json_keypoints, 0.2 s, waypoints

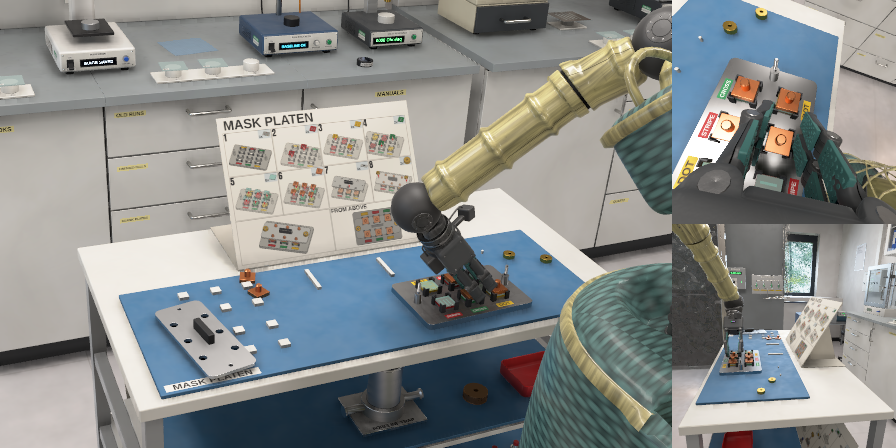R 646 -183 63, -3 -64 -77, -100 6 -1, 35. Camera -551 823 963, 77 -45 -46, -48 -88 6
{"arm": {"points": [649.9, -106.6, 155.3, 673.5, -184.8, 63.0, 618.2, -181.3, 62.6]}}

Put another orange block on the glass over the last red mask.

{"arm": {"points": [650.9, -103.5, 174.0, 675.9, -181.2, 81.8, 620.5, -178.7, 81.3]}}
